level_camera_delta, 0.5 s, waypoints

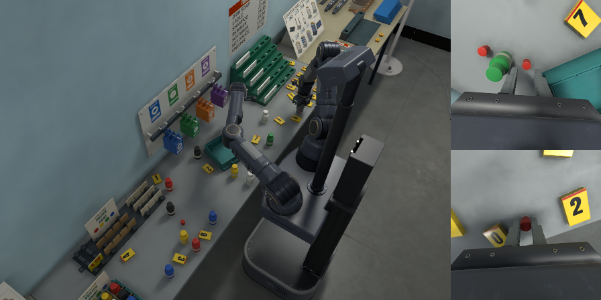R 437 1517 1539, 0 100 0, 81 0 59, 19. L 68 1466 1409, 0 100 0, 11 0 -99, 30. Base. Camera 1533, 0 77 63, 100 0 0

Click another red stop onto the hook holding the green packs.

R500500500500500500481 L498550499500500501500 B500500500
